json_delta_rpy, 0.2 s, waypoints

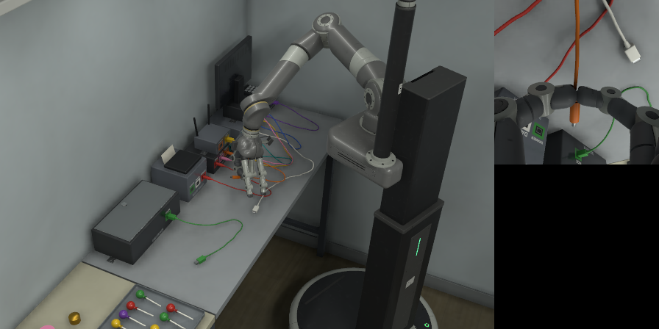R 418 292 89, 0 21 -98, -97 23 4, 0, tips 0 -12 158, 30 106 171, 0 9 160, -30 114 166. Base. Camera -971 1521 1523, 60 -54 -60, -66 -75 1

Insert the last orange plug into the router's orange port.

{"arm": {"position": {"x": 39.0, "y": -26.8, "z": 19.1}, "rotation": {"roll": -2.5, "pitch": -0.1, "yaw": -16.3}, "thumb": {"thumb_x": 0.0, "thumb_y": 3.9, "thumb_z": -2.0}, "index": {"index_x": 0.0, "index_y": -6.4, "index_z": 3.5}, "middle": {"middle_x": 0.0, "middle_y": -6.5, "middle_z": -3.5}, "ring": {"ring_x": 0.0, "ring_y": -4.1, "ring_z": 3.1}}}
